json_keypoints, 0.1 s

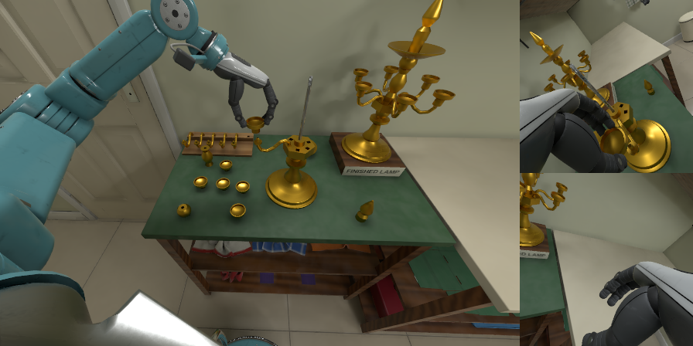R 454 -332 295, 5 12 -99, 91 -41 0, 52, tips 15 13 124, 24 80 125, 6 80 125. L 519 211 258, -5 -12 -99, -64 77 -6, 36, tips 15 -21 124, 24 -72 125, 6 -72 125. Base. Camera 171 34 489, 63 30 -72, 43 -90 0
{"right": {"points": [448.1, -346.4, 413.7, 421.4, -317.0, 294.8, 487.4, -346.6, 294.7], "thumb": [15.3, 12.9, 124.4], "index": [24.1, 80.4, 125.3], "middle": [5.9, 80.0, 125.2]}, "left": {"points": [524.4, 225.4, 377.5, 500.8, 232.6, 256.7, 536.6, 189.2, 260.3], "thumb": [14.9, -20.8, 124.3], "index": [24.1, -72.2, 125.1], "middle": [6.0, -72.1, 125.3]}, "base": [0.0, 0.0, 0.000]}

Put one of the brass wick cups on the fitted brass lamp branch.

{"right": {"points": [448.2, -346.4, 413.6, 421.5, -317.0, 294.7, 487.4, -346.6, 294.6], "thumb": [15.4, 12.8, 124.4], "index": [24.1, 80.6, 125.3], "middle": [5.9, 79.6, 125.1]}, "left": {"points": [518.0, 219.0, 370.4, 497.7, 219.9, 250.3, 524.2, 187.9, 252.8], "thumb": [16.3, -35.0, 121.4], "index": [23.4, -65.5, 124.0], "middle": [6.5, -64.3, 123.1]}, "base": [0.1, 0.0, 0.000]}
